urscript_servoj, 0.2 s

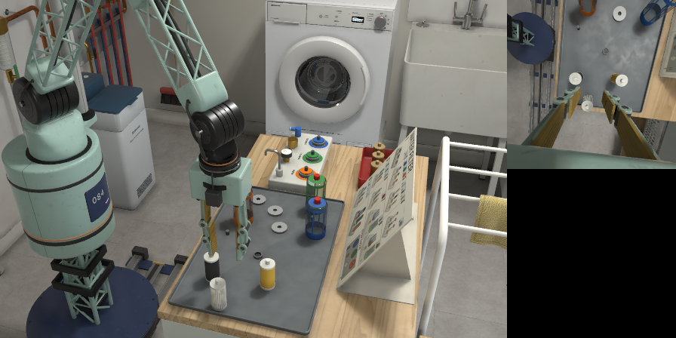R joints 24 34 111 2 35 -116, 673 -284 150, 0 2 -100, 100 -1 0, 58. Torso joints 148. Base. Camera 1035 -1215 1035, -25 79 -55, 96 29 -2
servoj([0.4276, 0.5938, 1.9430, 0.0400, 0.6116, -2.0244])
rq_move(171)
set_torso([0.148])
set_base([0.000, 0.000, 0.0000])

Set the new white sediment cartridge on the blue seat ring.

servoj([0.4752, 0.6196, 1.9224, 0.0068, 0.5992, -2.0438])
set_base([0.000, 0.000, 0.0001])
